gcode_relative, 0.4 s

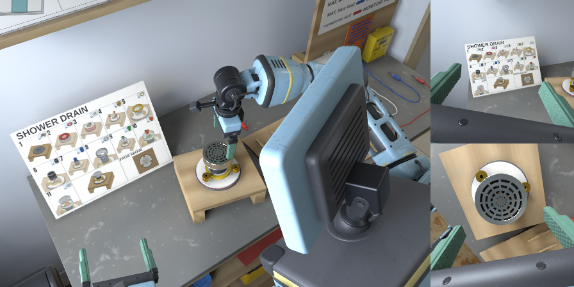R 550 -57 1079, 7 3 -100, 90 -43 5, 110. L 414 374 1180, 93 -36 -7, -36 -88 -29, 110. Base. Camera 18 448 1910, 49 -43 -76, -67 -74 -1

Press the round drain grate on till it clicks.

T1 G91 G1 X-28.2 Y-32.0 Z27.9 A4.1 B-11.7 C-0.5 S110.0
